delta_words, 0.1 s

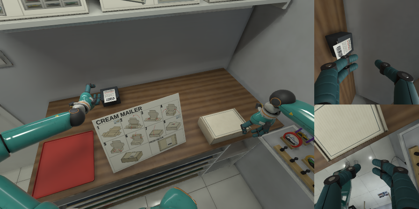R 457 608 348, 0 100 -1, 99 0 -12, 26, tips 0 -22 146, 12 21 146, -12 21 147. L -331 535 554, -3 30 95, -9 -95 29, 39, tips 0 28 145, 12 -28 146, -12 -28 146. Base. Camera 1605, 1 76 65, 100 -1 0

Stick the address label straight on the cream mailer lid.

R right 0 close 1t500500500i500500500m500500500 L left 1 down 38 near 1 tipaway 0 open 1t500501501i500500500m500500500 B500500500
